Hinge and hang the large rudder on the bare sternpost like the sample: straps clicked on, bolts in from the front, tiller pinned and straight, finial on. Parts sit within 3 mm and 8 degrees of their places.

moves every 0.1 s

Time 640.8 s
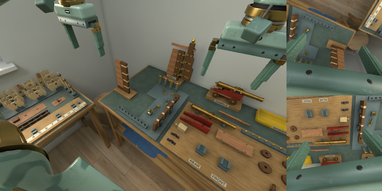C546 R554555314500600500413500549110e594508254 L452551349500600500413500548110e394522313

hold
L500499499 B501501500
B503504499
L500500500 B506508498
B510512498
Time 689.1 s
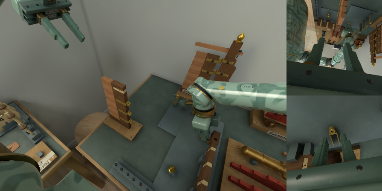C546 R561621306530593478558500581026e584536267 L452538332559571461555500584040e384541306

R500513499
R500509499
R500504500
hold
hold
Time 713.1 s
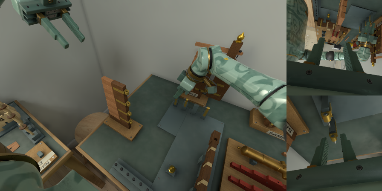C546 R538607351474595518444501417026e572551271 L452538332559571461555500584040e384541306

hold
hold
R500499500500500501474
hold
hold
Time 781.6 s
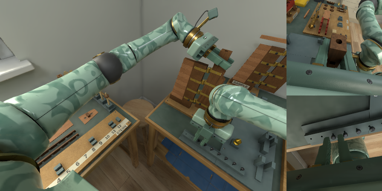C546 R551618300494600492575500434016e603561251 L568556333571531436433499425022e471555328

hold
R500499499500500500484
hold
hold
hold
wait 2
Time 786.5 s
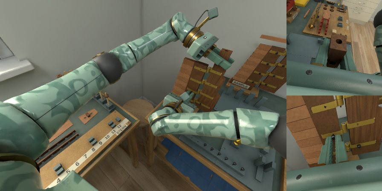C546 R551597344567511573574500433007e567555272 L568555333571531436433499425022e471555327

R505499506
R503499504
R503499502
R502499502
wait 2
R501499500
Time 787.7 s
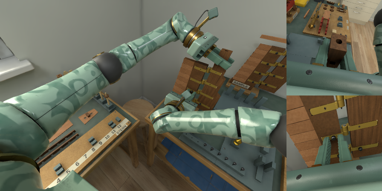C546 R552597346567511574574500433016e568554272 L568555333571531436433499425022e471555328

R496499495
R492499491
R490500488
R491500487498500502500
R493502482494500505500
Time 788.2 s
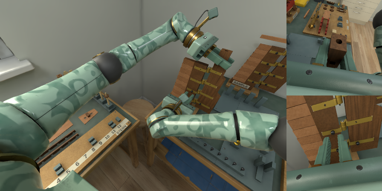C546 R549597342567512574574500433016e568556272 L568555333571531436433499425022e471555328

R495504477490500509500e514496496
R499506473485500514500e522490494
R504507471480500518500
R507509469476500520500
R508509468475500521500
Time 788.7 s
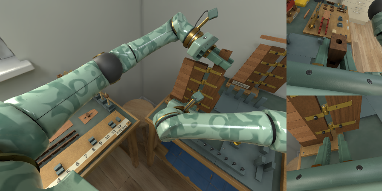C546 R549601328558550564574500433016e581552268 L568556333571531436433499425022e471555328

R508508468475500522500
R507507468475500522500
R507507467475500522500
R506506467475500523500
R506505466474500523500
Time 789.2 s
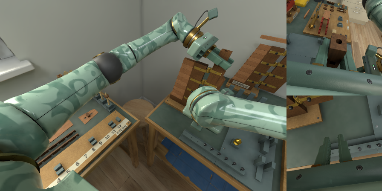C546 R552605313533587537575500433016e599550257 L568556333571531436433499425022e471555328

R506504467474500522500
R505506470477500520500
R504509473480500517500
R503513480485500513500
R501515487491500508500
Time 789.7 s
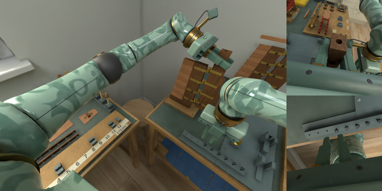C546 R555610297497600496575500434016e608554247 L568556333571531436433499425022e471555328

R500514494496500504500
R500510498e499512498
R500505499
hold
hold
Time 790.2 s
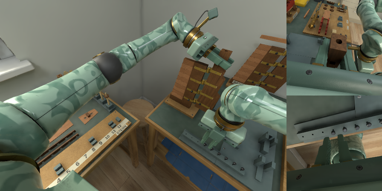C546 R556614295493599493575500434016e608559246 L568556333571531436433499425022e471555328

hold
R499506500499500500500
R500511500
R500510499
R500505499
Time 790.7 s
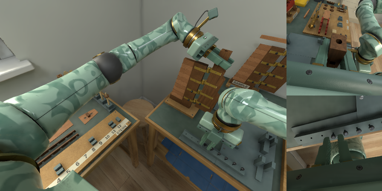C546 R556618295493599492575500434016e607561246 L568556333571531436433499425022e471555328

R499502499
hold
hold
R500499500500499499484
hold
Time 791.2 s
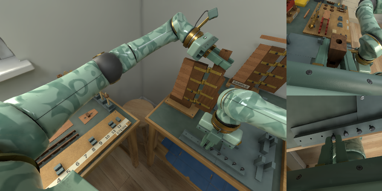C546 R556618295494599491575499434007e607561246 L568556333571531436433499425022e471555328

R499499499500500500500
hold
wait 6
R499495499
R499490499
R499487499
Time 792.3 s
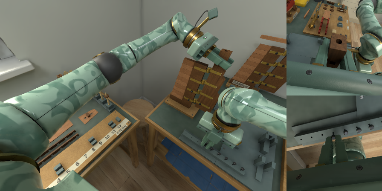C546 R555617295493599492575499434007e607560246 L568556333571531436433499425022e471555328

R499487499
R500488500501500499500
R500489502503500498500
R500488506506500495500
R499487510510500491500
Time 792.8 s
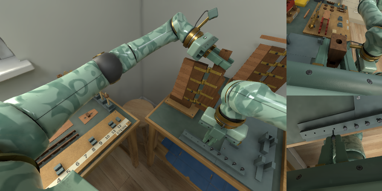C546 R556611297497600496575500434007e608556247 L568556333571531436433499425022e471555328

R499488516516500486500
R499489520521500482500
R499490522523500480500
R498491523524500480500
R499491523524500480500
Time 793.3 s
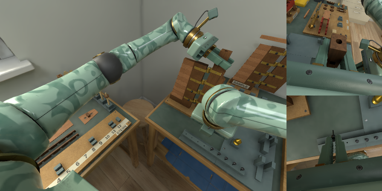C546 R556605307528591530575500434007e602550254 L568556333571531436433499426022e471555328

R499490523524500479500
R498489522524500479500e476499519
R497488522524500479500
R497488521524500479500
R497487521524500480500
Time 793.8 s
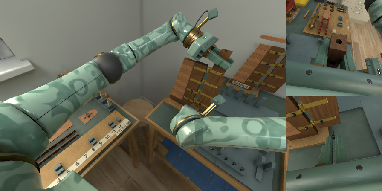C546 R555600319556554563575500433007e589549264 L568556333571531436433499425022e471555328

R498488520522500481500
R500489518519500483500
R502491516515500487500
R505494514510500491500
R505497510505500495500
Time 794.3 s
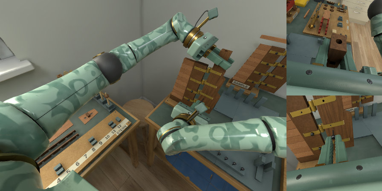C546 R555595328566517573574500433007e579553268 L568556333571531436433499425022e471555328

R505498506
R503499502
R501499500
hold
hold
R499499501499500501500
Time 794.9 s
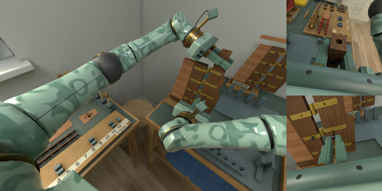C546 R557595331566514574575500433007e579552268 L568556333571531436433499425022e471555328

R499499503499499502500
R501499504
R503499504499500501500
R503498504
R502498503
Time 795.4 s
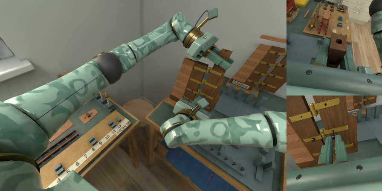C546 R558595333565516574575500434007e580550269 L568556333571531436433499425022e471555328

R501499501
hold
hold
R503499503
R506499507
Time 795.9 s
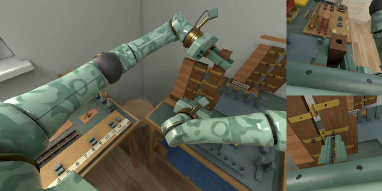C546 R559595334565516574575500434007e580549269 L568556333571531436433499425022e471555328

R507499507
R505499506
R504499504
R502499503
R502499501
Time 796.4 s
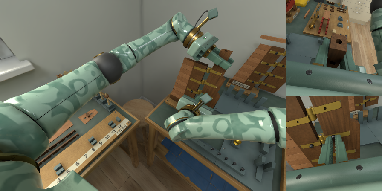C546 R562595337565516574575500434007e580548269 L568556333571531437434499425022e471555328

hold
hold
R501499500
R500499499500500500510
R500499499500500500509
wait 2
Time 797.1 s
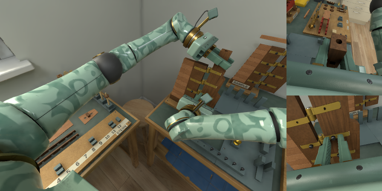C546 R562595337565516574575500434016e580548268 L568556333571531436433499425022e471555328

R498499498
R495499495
R492499491
R491500489
R491500488499500501500
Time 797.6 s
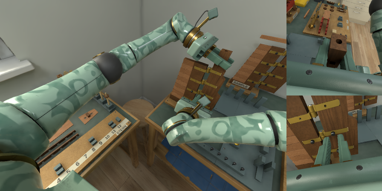C546 R559595334565517574575500434016e580549268 L568556333571531436433499426022e471555328

R492502483495500505500e504498499
R493504478490500509500
R497507475484500513500
R501509473480500517500
R503510472477500520500
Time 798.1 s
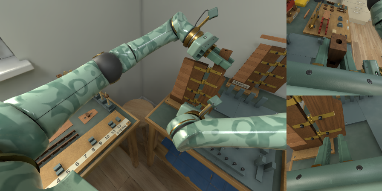C546 R557598322558548566575500434016e587546265 L568555333571531436433499425022e471555328

R504510472476500521500
R504510471475500521500
R504509471475500521500
R504508471475500521500
R504508470475500522500
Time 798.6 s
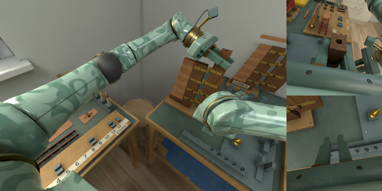C546 R559603307531589535575500434016e603544254 L568555333571531436433499425022e470555328

R503507470475500522500
R502507470476500521500
R502508473478500519500
R502511477481500516500
R501514483486500512500
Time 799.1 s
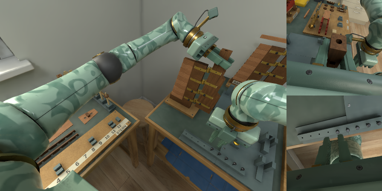C546 R560609293498600498575500434016e611548244 L568555333571531436433499425022e470555328

R501515489492500507500
R500513494496500503500
R500510498
R500505500
hold
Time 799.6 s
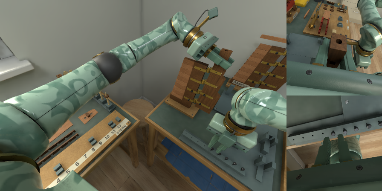C546 R561614292493599492575500434016e612553242 L568555333571531436433499425022e470555328

R499500499
hold
R499500499
R499505499
R498510499
R498509499
R499505499
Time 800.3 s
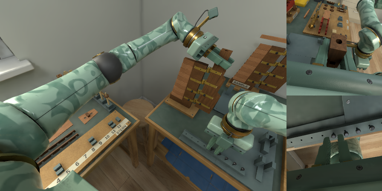C546 R560617291493599492575500434016e612555242 L568555333571531436433499425022e470555328

hold
hold
hold
R499499499500501500484
hold
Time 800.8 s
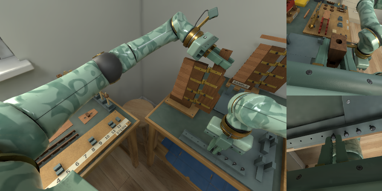C546 R560618291493599492575500434007e612555242 L568555333571531436433499425022e470555328

hold
R500499500
hold
hold
R500495499
R500490499
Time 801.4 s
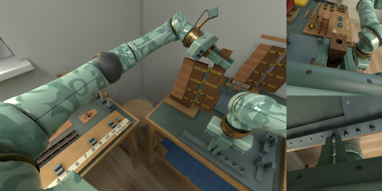C546 R560617291493599492575500434007e612555242 L568555333571531436433499425022e470555328

R499487499
R499487500
R499488501501500499500
R498488503503500498500
R497485508507500495500
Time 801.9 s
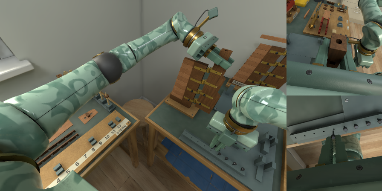C546 R560611292495600494575500433007e612551242 L568555333571531436433499425022e470555328

R495483514511500490500
R492483522517500485500
R490483528521500482500
R490483531523500480500e478487524
R490483531524500479500
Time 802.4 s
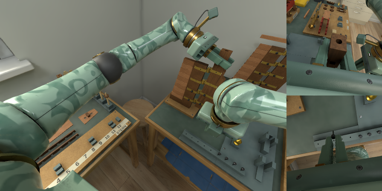C546 R557603304521595524575500434007e605543252 L568555333571531436433499426022e471555328

R489483531525500479500
R488482531525500478500
R487481531525500478500
R487480530525500479500
R487480529525500479500
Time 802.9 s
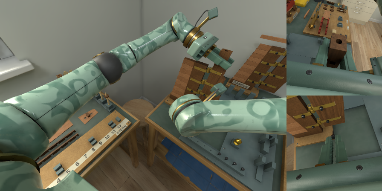C546 R551595319550565557575500434007e586536265 L568555333571531436433499426022e471555327

R488480528524501479500
R489481527523501480500
R491482526521500482500
R495485522516500486500
R500490518511500490500
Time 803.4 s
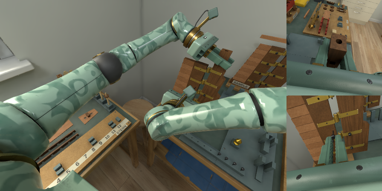C546 R546584335566514574574501433007e566537273 L568555333571531436433499426022e471555327

R504495512506500494500
R505498507
R503499503
hold
hold
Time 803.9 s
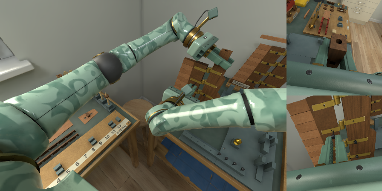C546 R548583339567507574574501433007e565538273 L568555333571531436433499425022e471555328

hold
R499500500e505506499
R499500502e505509499
R501500504500499500500e505508499
R502499505e505505499
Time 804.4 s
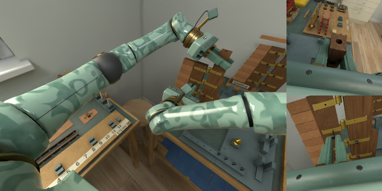C546 R548584341566507575575501434007e566541273 L568556333571531436433499425022e471555328

R503499504e505502499
R502499503e502501500
R501499501
hold
hold
R503499503
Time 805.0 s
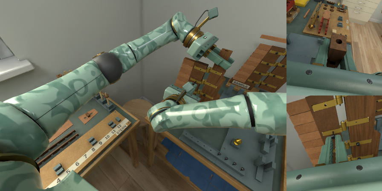C546 R549583342566507575575501434007e567542273 L568555333571531436433499425022e471555328

R506499507
R507499507
R505499505
R503499504
R503499503e503505499
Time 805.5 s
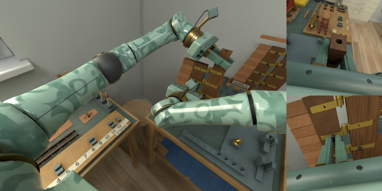C546 R552583345566507575575501434007e568541273 L568555333571531436433499425022e471555328

Re505508499
R502499501
Re504505499
hold
hold
